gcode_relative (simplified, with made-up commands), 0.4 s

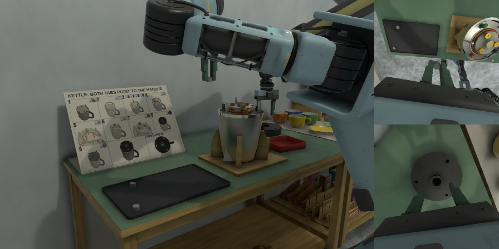R 604 -437 100, -1 -1 -100, -54 -84 1, 61. L 438 190 327, -1 -1 -100, -31 -95 1, 17. Base. Camera -159 874 395, 69 -68 -23, -70 -71 0

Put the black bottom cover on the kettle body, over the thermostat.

T1 G91 G1 X-0.3 Y-0.3 Z-42.3 A0.0 B0.0 C-0.2 S61.4
T2 G91 G1 X0.0 Y0.0 Z0.0 A0.0 B0.0 C0.0 S10.9
